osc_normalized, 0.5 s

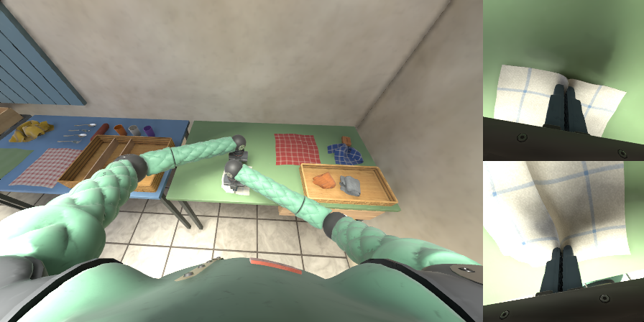R 582 39 823, 1 0 -100, -12 -99 0, 2. L 751 19 823, 0 0 -100, -11 -99 0, 2. Base. Head 0 52. Camera 140 1 1667, 61 0 -79, 0 -100 0

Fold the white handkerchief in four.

[-0.003, -0.002, 0.201, 0.000, 0.015, 0.015, 1.00, -0.002, 0.003, 0.199, -0.001, 0.000, -0.015, 1.00, 0.000, 0.000, 0.000, 0.000, 0.000]
